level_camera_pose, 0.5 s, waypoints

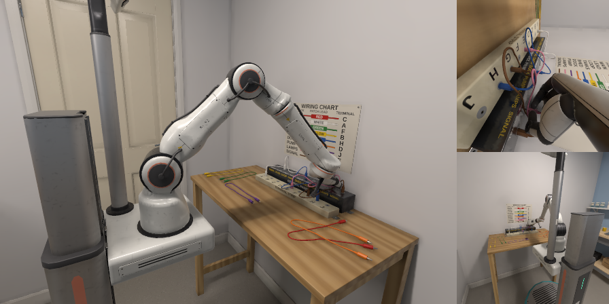R 492 381 954, 78 55 30, -33 -4 94, 0, tips 23 52 155, 26 78 157, 9 64 90, -14 61 80, -31 60 72. Base. Camera 472, 0 24 97, 100 -1 0
R623595488578555530467496594000t500500500i500500500m500500500r500500500l500500500 B500500500

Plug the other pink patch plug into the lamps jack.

R623597488578555530466496594000t503514493i503486492m500500499r500500501l501500500
